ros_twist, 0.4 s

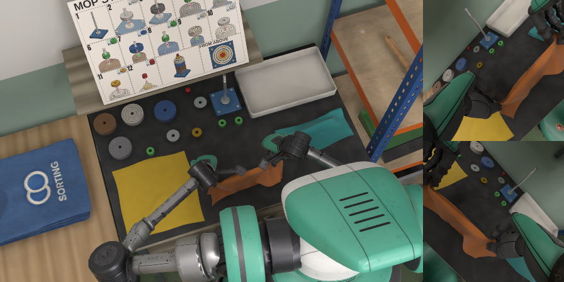R 356 56 128, -20 -5 -98, 88 42 -20, 0, tips 16 40 125, 22 53 126, 3 51 125, -12 47 122, -27 49 109. L 319 243 129, -21 -4 -98, -98 5 21, 0, tips 17 -36 126, 24 -49 125, 4 -48 125, -13 -47 121, -27 -49 109. Base. Camera -261 254 1709, 41 -1 -91, -12 -99 -4

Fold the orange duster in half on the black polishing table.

right_twist: {linear: {x: 0.005, y: 0.001, z: -0.022}, angular: {x: -0.01, y: 0.10, z: 0.01}}
right_gripper: {position: 0.000}
right_thumb: {thumb_x: 0.000, thumb_y: 0.000, thumb_z: 0.000}
right_index: {index_x: 0.000, index_y: 0.000, index_z: 0.000}
right_middle: {middle_x: 0.000, middle_y: 0.000, middle_z: 0.000}
right_ring: {ring_x: 0.000, ring_y: 0.000, ring_z: 0.000}
right_little: {little_x: 0.000, little_y: 0.000, little_z: 0.000}
left_twist: {linear: {x: 0.005, y: 0.000, z: -0.021}, angular: {x: -0.02, y: 0.09, z: 0.00}}
left_gripper: {position: 0.000}
left_thumb: {thumb_x: 0.000, thumb_y: 0.000, thumb_z: 0.000}
left_index: {index_x: 0.000, index_y: 0.000, index_z: 0.000}
left_middle: {middle_x: 0.000, middle_y: 0.000, middle_z: 0.000}
left_ring: {ring_x: 0.000, ring_y: 0.000, ring_z: 0.000}
left_little: {little_x: 0.000, little_y: 0.000, little_z: 0.000}
cmd_vel: {linear: {x: 0.000, y: 0.000}, angular: {z: 0.000}}
